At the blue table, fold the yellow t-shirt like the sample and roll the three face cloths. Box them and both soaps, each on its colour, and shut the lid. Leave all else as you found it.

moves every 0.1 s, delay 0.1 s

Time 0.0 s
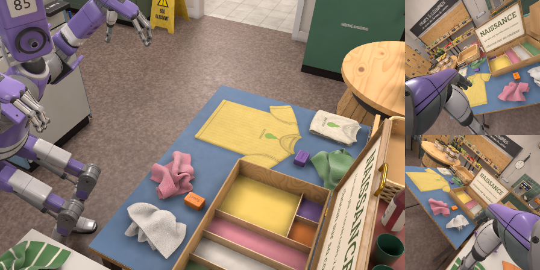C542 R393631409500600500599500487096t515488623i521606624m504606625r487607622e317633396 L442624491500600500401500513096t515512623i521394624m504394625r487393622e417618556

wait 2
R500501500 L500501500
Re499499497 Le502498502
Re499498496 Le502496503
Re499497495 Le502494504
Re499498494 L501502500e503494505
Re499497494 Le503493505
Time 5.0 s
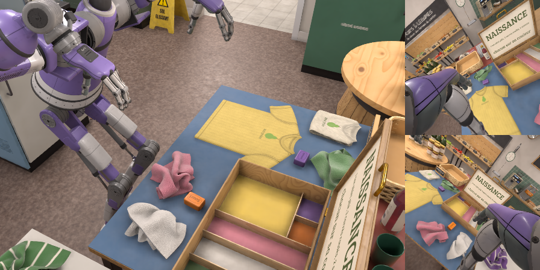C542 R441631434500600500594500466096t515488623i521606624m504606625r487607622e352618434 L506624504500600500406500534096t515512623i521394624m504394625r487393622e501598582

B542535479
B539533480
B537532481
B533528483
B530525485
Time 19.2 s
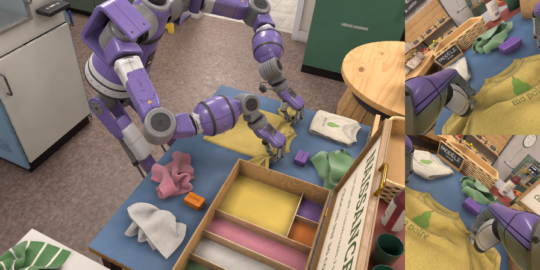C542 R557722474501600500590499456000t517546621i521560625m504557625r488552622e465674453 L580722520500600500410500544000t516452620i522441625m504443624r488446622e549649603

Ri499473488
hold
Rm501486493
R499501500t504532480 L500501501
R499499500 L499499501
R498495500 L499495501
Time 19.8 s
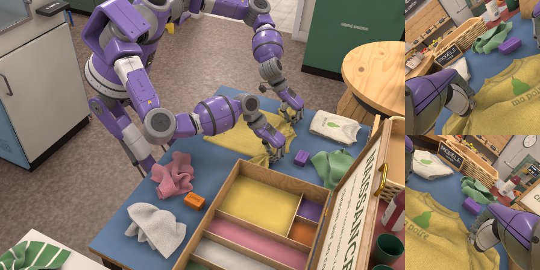C542 R557721474500600500590500456000t517546621i520560626m506557625r488552622e465674453 L579721520500600500410500544000t515453620i520441626m504443624r488447622e549649603

R498490501r500499500 L498490501t506469481
R498485501i500472487 L498485501m501511495
R498483501 L498483501r500501500
R499481501 L499481501i499527487m501512494
R499481501 L499481500
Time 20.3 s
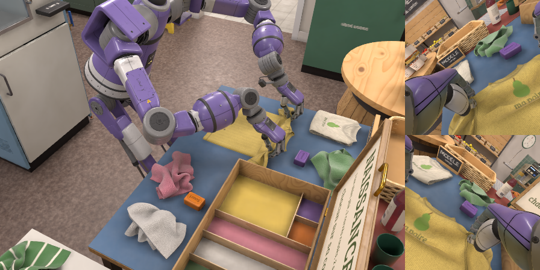C542 R556714475500600500590500456000t517546621i520560626m506557625r488551622e465671452 L578714521500600500410500544000t515452621i521440626m504442625r488448622e550646605

R499478500499500499500 L499477500499500498500e502487504
R499476500498500496500e500490494 L499476500498500496500e501487506
R500471500497500494500 L499472501497500494500e501487508
R500469500497500494500 L500470500497500494500
R500468500497500494500 L500468501497500494500
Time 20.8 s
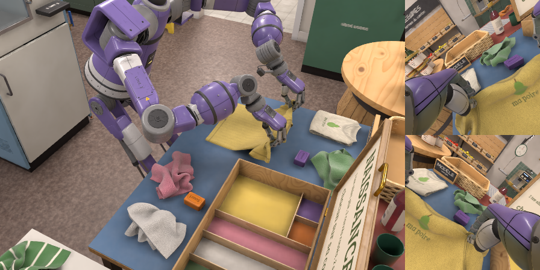C542 R555703475506600497590493456000t517546621i520560626m506557625r488551622e465668449 L578703521506600497410507544000t516452621i522441626m505442625r488448622e550641607

R500464500497500494500 L500464500497500494500
R500464500497500494500m499486493 L500463500497500493500
R500463500497500494500e502487495 L500463499497500493500e500484505
R501464500496500493500e503486495 L501464499497500494500e499484505
R501466500496500494500t504532480 L501465500497500494500e499485504
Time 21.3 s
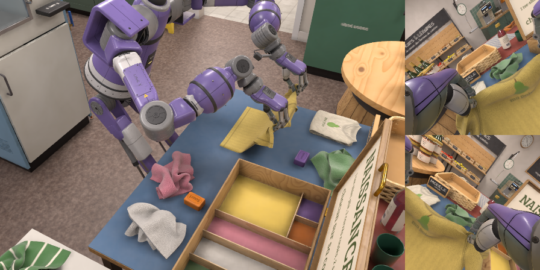C542 R556684475518598492588481457000t517546621i519560626m504556625r488551622e466663447 L579684521518598491412520543000t516452621i522441626m505442625r488448622e550634611

R502468499497500494500m501486493 L502467500497500494500e499488505
R503468498497500493500 L503469499496500493500e499489504
R505469497496500493500 L505469497496500493500
R507468496496500492500 L507469495496500492500
R510469495496500492500t504532480r500499500 L510469494496500492500
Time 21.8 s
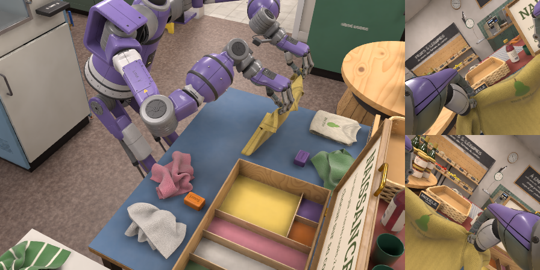C542 R559665473531594485584465459000t517546621i519560626m504556626r488551622e468656445 L581665519531594485416535541000t516452621i522441626m505442625r488448622e550627613

R512471494496500493500 L512471494497500493500
R514472493496500493500i500471486 L514471493496500493500m500513494
R515472493496500492500 L514473493496500493500e500491497
R513477494497500493500e506490500 L513477494497500493500e500491497
R510482495498500495500 L510481495498500495500
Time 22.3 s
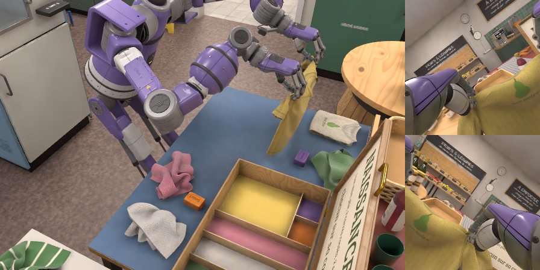C542 R566651470543588479579453462000t518547621i521560626m504556626r488550622e472651446 L588651516542588479421547539000t516451621i522441626m504442625r488448622e550623612

R506488496 L506488497498500497500
R502497499499500499500
R500499500
L500500500
hold
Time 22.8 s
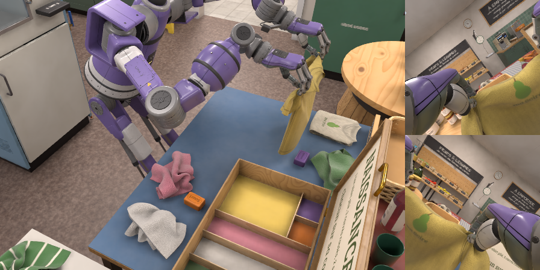C542 R567648469545587478578450462000t518547621i521560626m504556626r488550622e472650446 L590648515545587478422550538000t516451621i522441626m504442625r488448622e550622611

hold
hold
hold
hold
hold
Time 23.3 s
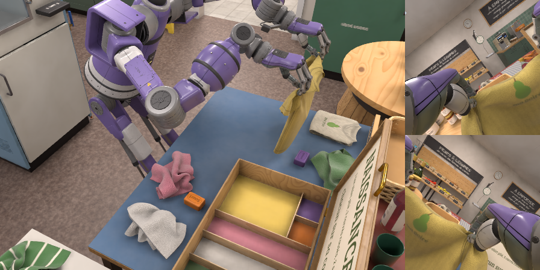C542 R567648469545587478578450462000t518547621i521560626m504556626r488550622e472650446 L590648515545587478422550538000t516451621i522441626m504442625r488448622e550622611

hold
hold
hold
hold
hold
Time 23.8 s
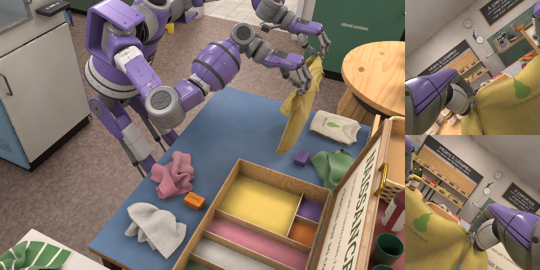C542 R567648469545587478578450462000t518547621i521560626m504556626r488550622e472650446 L590648515545587478422550538000t516451621i522441626m504442625r488448622e550622611

hold
hold
hold
hold
hold
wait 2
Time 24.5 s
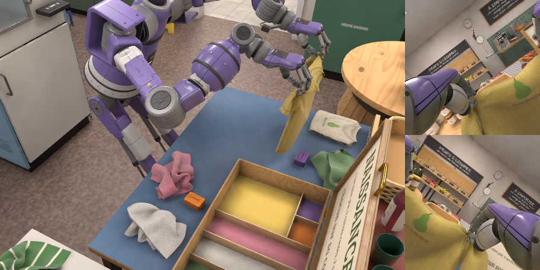C542 R567648469545587478578450462000t518547621i521560626m504556626r488550622e472650446 L590648515545587478422550538000t516451621i522441626m504442625r488448622e550622611

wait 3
R504501498 L504501498
R509503495 L509503496
R513505493 L513505494
R514506493 L513506493
R512507494 L512507493
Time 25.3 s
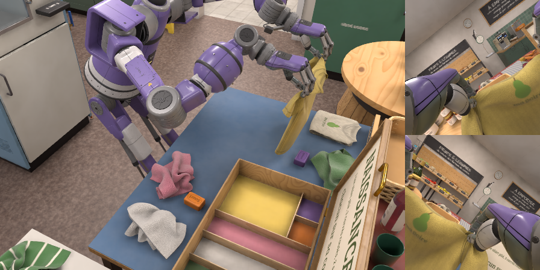C542 R571649467545587478578450462000t518547621i521560626m504556626r488550622e473650446 L593649514545587478422550538000t516451621i522441626m504442625r488448622e550623610

R509509495 L510508495
R506510497 L507509497
R504510498 L504511498
R502510499 L501512499e500502500
R500511500 L499512500
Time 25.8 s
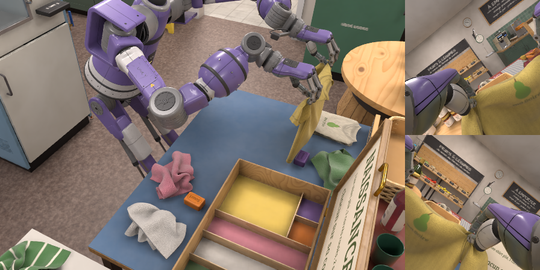C542 R575653465545587478578450462000t518547621i521560626m504556626r488550622e474652448 L598653511545587478422550538000t516451621i522441626m504442625r488448622e551626608

R494513503 L494512503
R489516506 L490515506
R484517508 L485517508
R482517508 L482517509
R482517509500500499500e487509496 L482517509500500499500
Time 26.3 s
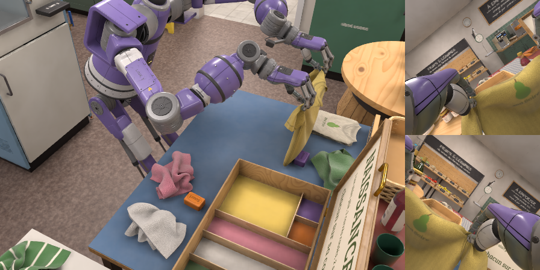C542 R571661467545587478578450462000t518547621i521560626m504556626r488550622e470657447 L594661513545587478422550538000t516451621i522441626m504442625r488448622e550629610

R482517509499500498500 L482517509499500498500
R482516509499500497500 L482517510499500497500
R481516510499500497500 L481517510498500497500e498509508
R481517511499500497500 L480517510498500497500
R480517510498500497500 L480516510498500497500
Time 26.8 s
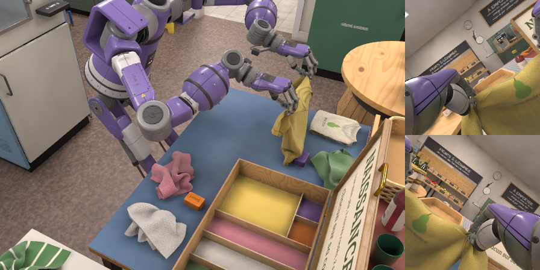C542 R562669472548584477576446463000t518547621i521560626m504556626r488550622e463663445 L584669518548584476424554537000t516451621i522441626m504442625r488448622e549634614

R479517511498500497500 L479517511499500497500
R478517511498500497500e484510499 L478518511499500497500
R478516511498500497500e485509500 L478517511499500497500
R479515511498500497500e485510501 L479515510499500497500
R482513509e487509502 L482513509499500497500
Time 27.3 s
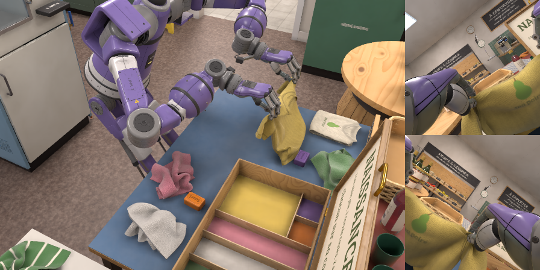C542 R550678478554580474572440465000t518547621i521560626m504556626r488550622e453670445 L572678524553580474428560536000t515451620i522441626m504442625r488448622e548642618

R486511507499500499500e491507502 L486510507499500498500
R492506504500500499500e495504501 L492506504
Re499501500
hold
hold
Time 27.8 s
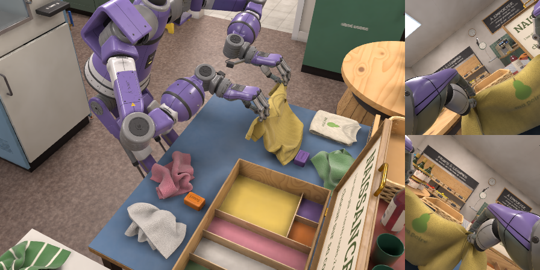C542 R545682480555579473571439465000t518547621i521560626m504556626r488550622e450672445 L568682526555579473429562535000t515451620i522441626m504442625r488448622e547645619

hold
hold
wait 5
R497502501499498499500 L497502502499502499500
R493505503499496498500 L493505504499504499500
R488508505499494497500 L489509507498507498500
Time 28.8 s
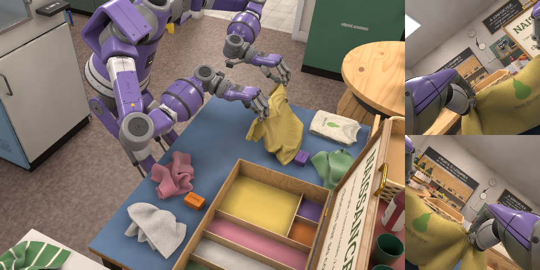C542 R544683480557578474571438468000t518547621i521560626m504556626r488550622e448671445 L567683527555578471431562536000t515451620i522441626m504442625r488448622e546646620

R486510506499491496500 L486510508498509497500e493502519
R485511506499490496500m501486493 L486511510497510497500
R483512507499490496500 L485512509497510497500
R483513507500490496500t503532480 L485513510497510497500
R484512507500489496500 L485512509497510497500
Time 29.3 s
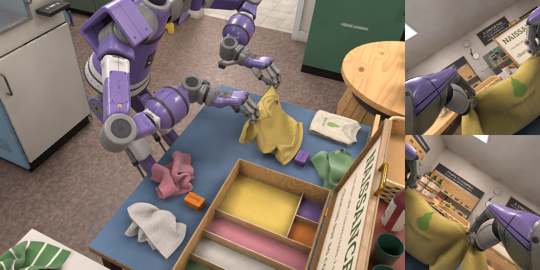C542 R537687484565574482571433479000t518547621i521560626m505556626r488550622e437670442 L560688530554574460440567543000t515451620i522441626m504442625r488448622e543647629

R484512507499489496500 L485512509498511497500
R483512507499489496500 L485512509498511497500
R484511507499490496500 L486511510497510497500
R486511506499491497500 L487511509497509497500e491500514
R488510505499492497500 L489510507498508498500i497528487
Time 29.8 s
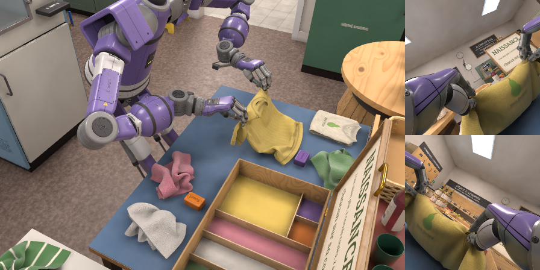C542 R528694488573569494568427495000t519547621i521561626m505556626r488550622e422666440 L551694535549568446454573550000t515451620i522440626m504442625r488448622e535649640

R491507503500494498500 L492507505498506498500
R495504501500497499500 L495504503499504499500
Lr500501500
R500500500 Lt505469480
hold
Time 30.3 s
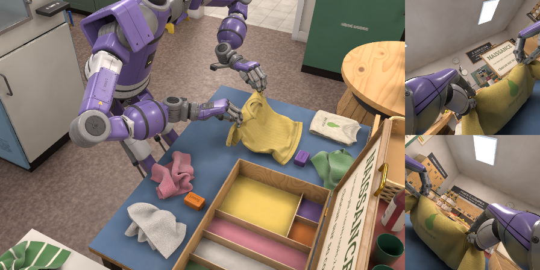C542 R526696489574567498567426499000t519547621i521561626m505555626r488550622e419665440 L549696536547567442458575552000t516451621i523441626m504443625r488448622e534649642

hold
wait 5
R496502502500500498500 L497502502499500499500
R492504504500500497500 L492504504498500498500
R487508506500500495500e493503503 L487507507496500497500
R484509508500500494500 L484509508495500497500
